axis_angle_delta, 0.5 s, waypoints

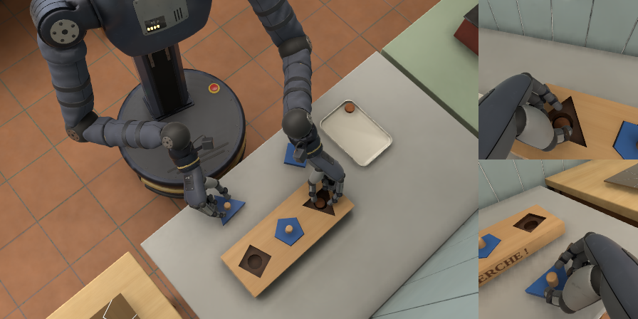R 544 -60 34, 46 52 -72, 75 -66 0, 19, tips 15 23 124, 15 70 125, 7 44 74, -10 40 66, -21 39 60. L 652 171 47, 45 -37 -81, -64 -77 0, 15, tips 15 -26 125, 15 -69 125, 7 -44 68, -10 -41 60, -22 -41 54. Base. Camera 873 -189 1254, -32 17 -93, 47 89 0

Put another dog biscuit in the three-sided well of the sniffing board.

right position: 0.2 0.3 -0.4; gripper: 1.9; thumb: 0.0 0.0 0.0; index: 0.0 0.0 0.0; middle: 0.0 0.0 0.0; ring: 0.0 0.0 0.0; little: 0.0 0.0 0.0
left position: -0.1 0.0 0.0; rotation: -0.48 -0.88 -0.05 0.5; gripper: 1.7; thumb: 0.0 0.2 0.0; index: 0.0 -0.1 0.0; middle: 0.0 0.0 0.2; ring: 0.0 0.0 0.2; little: 0.0 0.1 0.2
base: 0.0 0.0 0.0
